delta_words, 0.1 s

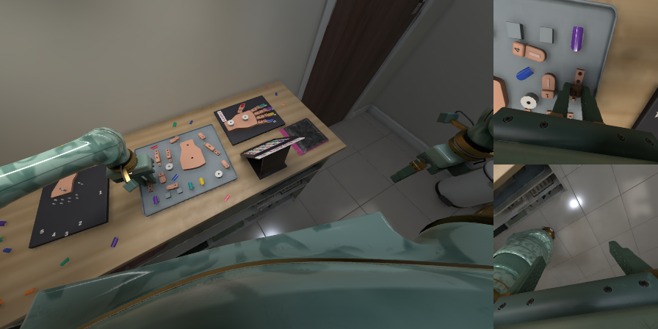R 476 417 206, 0 100 0, 98 0 21, 110. L -344 529 233, 0 100 0, -94 0 -33, 20. Base. Camera 549, 0 87 49, 100 0 0

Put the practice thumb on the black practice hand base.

R right 0 L up 11 near 1 tipaway 0 close 20 B500500500
